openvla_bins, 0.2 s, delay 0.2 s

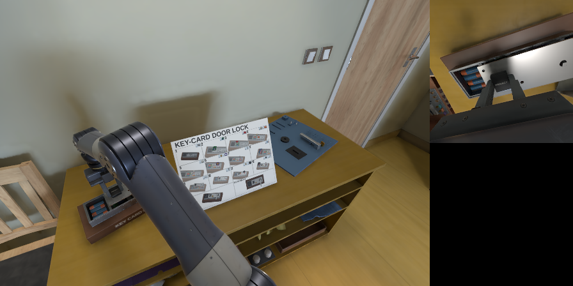R -374 177 759, 8 83 56, 79 -40 47, 34. Base. Camera 734, 0 -77 -64

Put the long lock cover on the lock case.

128 131 129 128 128 128 0 128 128 128
